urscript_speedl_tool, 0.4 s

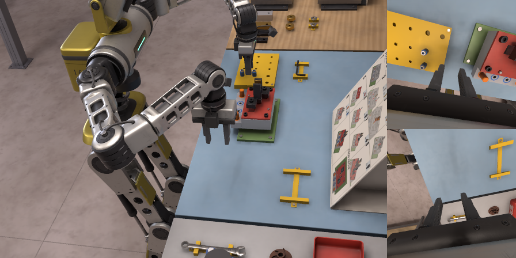R -48 937 1046, 0 100 0, 98 0 -21, 40. L 69 1031 1502, 0 100 0, -21 0 -98, 31. Base. Camera 2017, -8 65 76, 99 12 0

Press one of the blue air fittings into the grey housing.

speedl(in_tool([0.000, 0.000, 0.000, 0.00, 0.00, 0.00]), a=5) # right
rq_move(162) # right
speedl(in_tool([0.012, -0.170, 0.080, 0.00, -0.01, 0.00]), a=5) # left
rq_move(184) # left
set_base([0.000, 0.000, 0.000])
